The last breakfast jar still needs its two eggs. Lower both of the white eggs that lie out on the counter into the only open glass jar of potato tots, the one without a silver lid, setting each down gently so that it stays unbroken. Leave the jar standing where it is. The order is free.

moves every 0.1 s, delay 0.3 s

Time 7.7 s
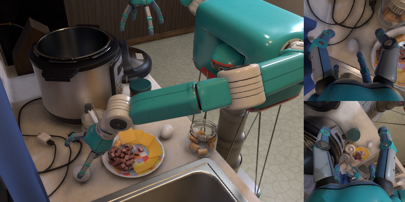C538 R489596482500600501542500409126t500427623i572500623m500572623r428500623e487557554 L450657394450585518514487598126t500566623i563500623m500422621r482500631e547591383

L494515506
L490524508
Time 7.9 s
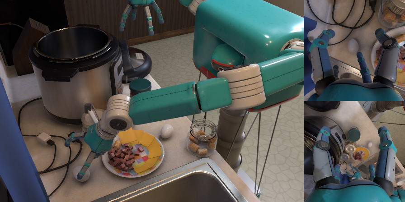C538 R489596482500600501542500409126t500427623i572500623m500572623r428500623e487557554 L450657394450585518514487598126t500566623i563500623m500421620r482500631e547591383

L489527508
L491524506m500499499
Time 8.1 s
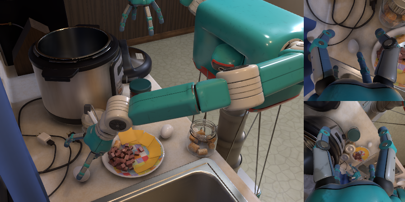C538 R489596482500600501542500409126t500427623i572500623m500572623r428500623e487557554 L449658394450585518514487598126t500566623i563500623m500420620r482500631e546592384

L493519503
L495514502m500499499
